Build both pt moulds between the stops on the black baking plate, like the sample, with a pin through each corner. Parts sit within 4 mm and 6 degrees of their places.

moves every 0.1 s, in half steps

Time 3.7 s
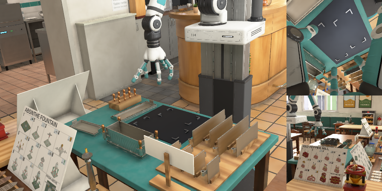C521 R505607585501600500570499429105t500436647i612464630m535547647r465547647l388464630e550457615

R401518587501506503500t500503500i500500499m500501500r500501500l500500499
R402516585501506503500t500503500i501499499m501502500r499502500l499499499
R407512581502506501500
R415508572502504501500
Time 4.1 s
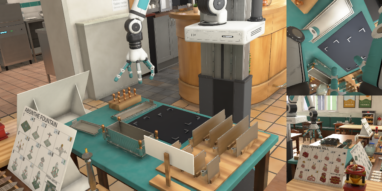C521 R484610603501600499567499426105t500439647i614463628m535549647r465549647l386463628e537462623

R440504550
R470500529502502501500
R488498511
hold
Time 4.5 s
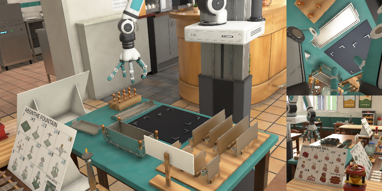C521 R477611608501600500566499425105t500439647i613463629m535549647r465549647l387463629e533464626

hold
hold
hold
hold
R504498500
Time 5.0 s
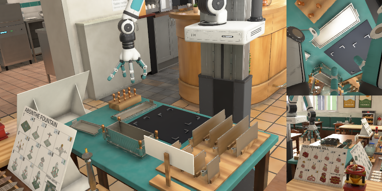C521 R478611608501600500566500425105t500439647i613463629m535549647r465549647l387463629e533464626

R504496500
hold
hold
hold
R502502501
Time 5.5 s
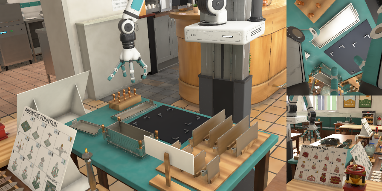C521 R478611608500600500566500425105t500439647i613463629m535549647r465549647l387463629e533464626

R502512501e500512500
R502524501e502526501
R503536502e502538501
R502546504e498544499
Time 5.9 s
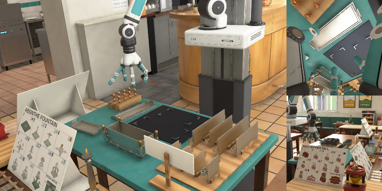C521 R478618608501600500566500425105t500439647i613463629m535549647r465549647l387463629e533470626

R501552503e494548499
R502544501e498544499
R502540501e500540500
R502536501e502538501
